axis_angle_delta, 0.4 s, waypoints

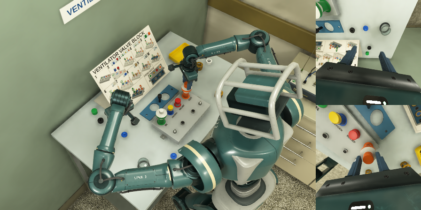R 472 -105 136, 0 0 -100, 96 -27 0, 41. L 453 299 224, 29 1 -96, 0 100 0, 66. Base. Camera -213 564 1299, 47 -33 -82, -59 -81 -1

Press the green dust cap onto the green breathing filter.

right position: -0.2 -1.0 2.4; rotation: -0.77 0.62 0.14 0.1
left position: 1.2 1.5 -0.9; rotation: -0.04 -0.38 -0.92 3.3; gripper: 5.2
base: 0.0 0.0 0.0
